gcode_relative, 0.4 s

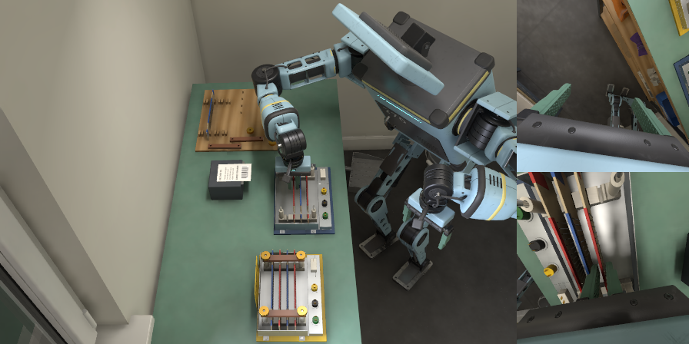R 501 -134 56, 0 0 -100, 74 -67 0, 13. L 429 316 201, -1 -1 -100, 0 -100 0, 110. Base. Camera 1243 713 1445, -38 -53 -76, -76 64 -7

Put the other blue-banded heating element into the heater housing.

T1 G91 G1 X-0.4 Y-11.9 Z44.2 A-0.3 B0.3 C0.0 S18.0
